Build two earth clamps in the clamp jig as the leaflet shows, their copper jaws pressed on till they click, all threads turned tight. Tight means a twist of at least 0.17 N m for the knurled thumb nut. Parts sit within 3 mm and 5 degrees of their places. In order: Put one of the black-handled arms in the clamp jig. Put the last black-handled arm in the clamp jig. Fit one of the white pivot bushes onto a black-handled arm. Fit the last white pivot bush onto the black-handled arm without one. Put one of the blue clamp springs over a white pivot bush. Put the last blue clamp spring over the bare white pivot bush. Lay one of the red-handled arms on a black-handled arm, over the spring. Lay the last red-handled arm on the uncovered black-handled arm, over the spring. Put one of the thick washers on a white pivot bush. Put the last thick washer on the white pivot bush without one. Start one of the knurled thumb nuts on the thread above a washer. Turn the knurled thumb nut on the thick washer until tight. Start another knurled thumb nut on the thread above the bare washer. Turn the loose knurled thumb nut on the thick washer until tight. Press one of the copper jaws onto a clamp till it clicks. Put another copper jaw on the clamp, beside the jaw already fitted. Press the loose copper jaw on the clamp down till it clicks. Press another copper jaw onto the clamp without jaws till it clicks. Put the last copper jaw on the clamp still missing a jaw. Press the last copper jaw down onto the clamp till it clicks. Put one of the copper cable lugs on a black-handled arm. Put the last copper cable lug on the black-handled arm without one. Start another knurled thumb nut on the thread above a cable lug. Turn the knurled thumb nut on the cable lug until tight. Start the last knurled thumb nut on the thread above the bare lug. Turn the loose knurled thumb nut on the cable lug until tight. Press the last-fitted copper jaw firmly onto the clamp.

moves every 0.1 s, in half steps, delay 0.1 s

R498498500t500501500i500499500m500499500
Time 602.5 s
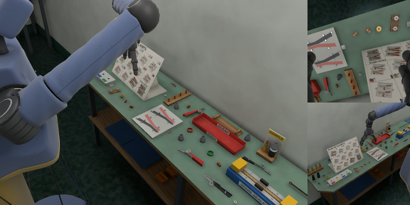C538 R471712603500600500467500594152t500408677i515590678m485590678e491598498

Rt500509500i500491500m500491500
Rt500512500i500488500m500488500
Rt500511500i500489500m500489500
Rt500509499i500490499m500490499
Rt500507499i500489499m500489499
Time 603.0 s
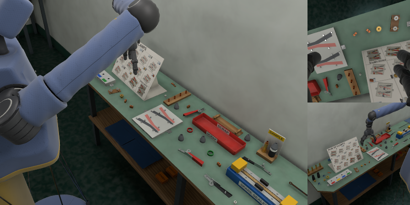C538 R471712604499600500467500594134t500421677i515577679m485577679e491599498

Rt500506500i500489500m500489500
Rt500506500i500488500m500488500
Rt500507500i500488500m500488500
Rt500508500i500488500m500488500
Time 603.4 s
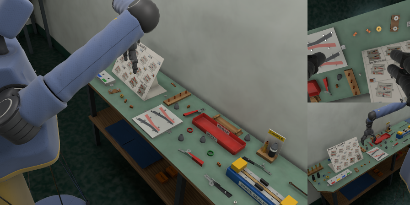C538 R471712604499600500467500594112t500429677i515563678m485563678e491599498

R496496498t500508500i500488500m500488500
Rt500509500i500488500m500488500
R496496500t500509500i500488500m500488500
Rt500509500i500488500m500488500
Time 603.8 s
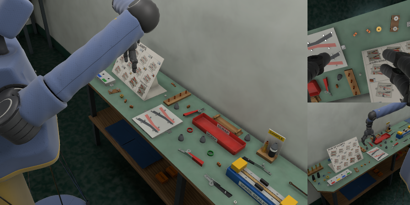C538 R471712603499600500467500594088t500439677i515549678m485549678e491598498

Rt500509500i500488500m500488500
Rt500510500i500488500m500488500
Rt500512500i500488500m500488500
Rt500512500i500488500m500488500
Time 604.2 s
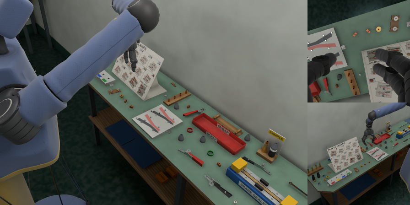C538 R471712604499600500467500594062t500450677i515535678m485535678e491598498

R498500498t500512500i500488500m500488500e504500502
Rt500512500i500494500m500494500e504498504
Rt500512500i500495500m500495500e506498504
Rt500512500i500496500m500496500e506498506
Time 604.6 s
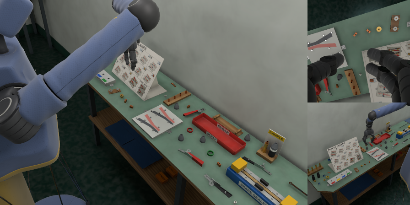C538 R471712603500600500467500594036t500465677i515523678m485523678e491597499

Rt500512500e506496506
Rt500506498i500494498m500494498e506494506
Rt500501500i500499500m500499500e508492508
R498498500t500505498i500496499m500496499e508490508
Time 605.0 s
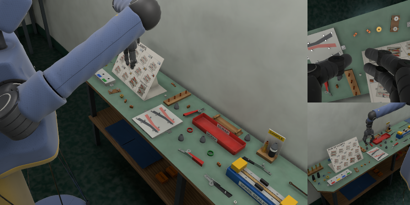C538 R471712603499600500467500594019t500477676i515518677m485518677e492595500

Rt500515495i500491497m500491497e508490508
Rt500499501i500501501m500501501e510492508
Rt500497502i500504501m500504501e510490508
Re508488510
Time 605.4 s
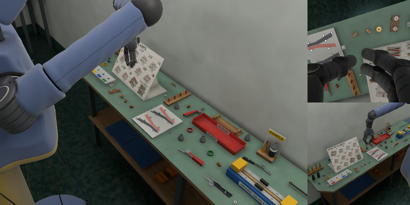C538 R471712603499600500467500594010t500483675i515515677m485515677e494592501

Re508488510
Re508488510
Re508490510
Re508490508
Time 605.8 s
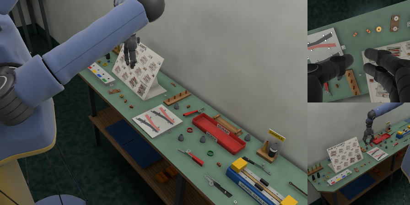C538 R471712603499600500467500594018t500479676i515520678m485520678e496588503

Re506490508
Re506490508
Re506490508
Re506490508
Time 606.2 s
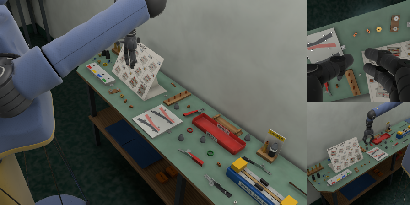C538 R471712603499600500467500594018t500479676i515520678m485520678e497585505

Re506490508
Re506490508
Re506490508
Re504488508
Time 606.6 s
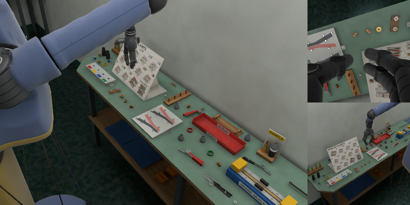C538 R471712603499600500467500594018t500479676i515520678m485520678e498582507

Re504488508
Re504490508
Re502492506
Re502496504
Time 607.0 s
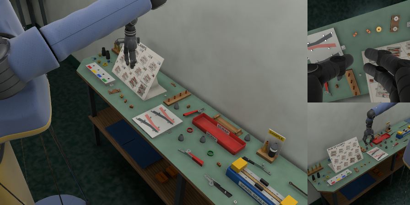C538 R471712603499600500467500594018t500479676i515520678m485520678e498579508

Re502498504
R498494500e502498504
Re502498502
hold
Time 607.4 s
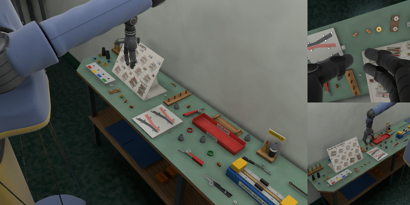C538 R471712603499600500467500594018t500479676i515520678m485520678e499578509

hold
hold
hold
hold
B500500501
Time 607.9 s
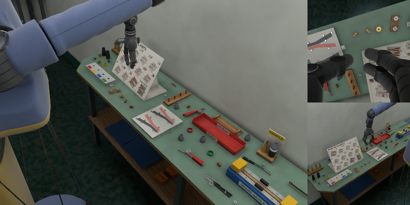C538 R471712603499600500467500594018t500479676i515520678m485520678e499578509

B499498505
B498494514
B497489523
B496485532
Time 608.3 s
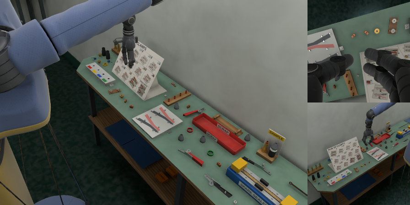C538 R466712606499600500463500593018t500479676i515520678m485520678e497578512

B495482540
B494478548
B493475555
B493472562
